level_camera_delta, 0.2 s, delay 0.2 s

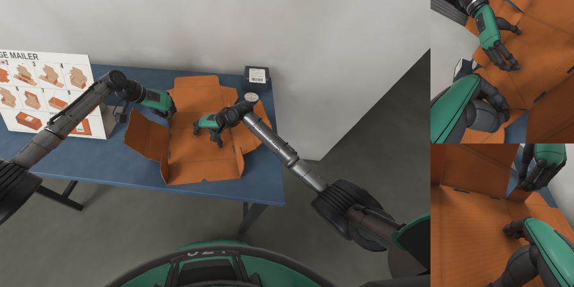R -27 535 414, -2 100 3, -84 -3 54, 96, tips 16 -13 122, 21 106 124, 4 105 125, -13 107 121, -28 104 102. L -187 477 479, -3 95 32, -100 -1 -8, 0, tips 14 -40 124, 20 -52 125, 4 -52 125, -13 -52 122, -27 -51 109. Base. Head -5 50. Camera 549, 0 81 59, 100 -1 0

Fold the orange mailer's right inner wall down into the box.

R503513497497500498491t501504501i500500500m500487502r500500500l500499501 L505511468505500501500t506466482i500517491m501509495r501506497l500500500 B500500500 E501500
